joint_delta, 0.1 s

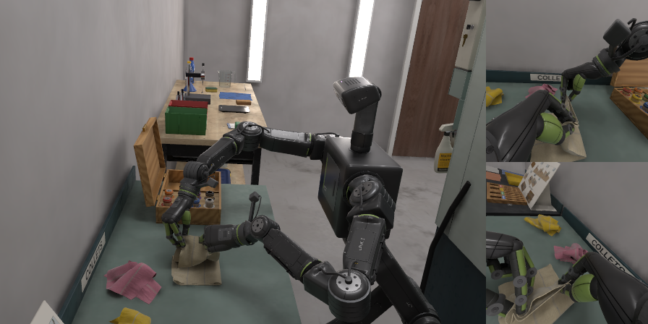R joints 97 7 -107 66 -71 38 -161, 565 117 88, -20 23 -95, 76 65 0, 0, tips 12 40 125, 24 49 125, 5 50 126, -10 43 56, -22 42 51. L joints 49 63 -60 128 -146 44 -83, 478 126 104, 21 -69 -70, -98 -16 -13, 0, tips 14 -38 124, 23 -50 125, 5 -51 125, -10 -42 56, -22 -42 51. Torso joints 396. Base. Camera 484 1286 792, -7 -93 -35, -100 5 7

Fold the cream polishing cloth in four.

R500501500501500500499500t507536482i494483492m499484490r500500500l500500500 L502496500500499504501500t505468485i496516492m500514492r500500500l500500500 B500500500
